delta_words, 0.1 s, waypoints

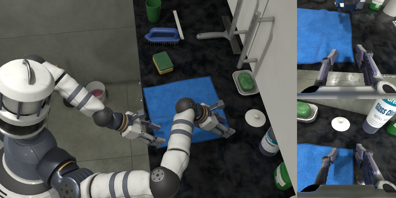R 255 1030 534, 69 72 8, 23 -12 -96, 54. L 2 1020 497, 76 64 2, 14 -13 -98, 54. Camera 1972, -3 84 54, 100 3 0

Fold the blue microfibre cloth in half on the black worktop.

R right 1 down 4 close 1 L right 6 down 15 near 4 ccw 2 tipleft 5
